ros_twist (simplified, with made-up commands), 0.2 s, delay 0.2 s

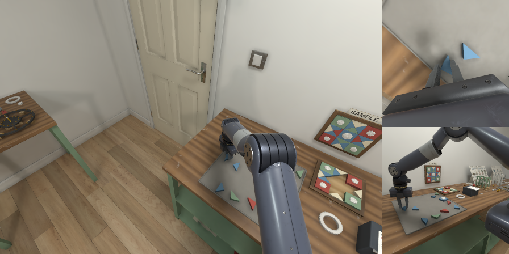R 544 405 41, 12 -5 -99, -42 -91 0, 27. Base. Camera 4 208 771, 55 46 -70, 65 -76 0

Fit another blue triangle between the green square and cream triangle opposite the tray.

twist: {linear: {x: 0.073, y: -0.192, z: 0.013}, angular: {x: 0.00, y: 0.00, z: -0.39}}
gripper: {position: 0.022}
cmd_vel: {linear: {x: 0.000, y: 0.000}, angular: {z: 0.00}}
